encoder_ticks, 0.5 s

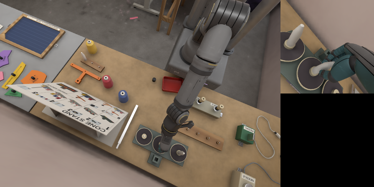R joints 5 34 5 109 43 1 -49, 551 21 78, -1 0 -100, 100 9 -1, 11, tips 11 29 103, 17 54 105, 3 51 104. Torso joints 575. Base. Camera 620 -101 761, -35 -10 -93, -40 91 5
2099,2435,2105,3288,2534,2063,1494,11,11,29,103,17,54,105,3,51,104,575,0,0,2048

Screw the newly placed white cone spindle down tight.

1376,2731,1338,3232,2650,2314,2207,0,14,35,102,17,44,103,3,48,103,574,0,0,2048
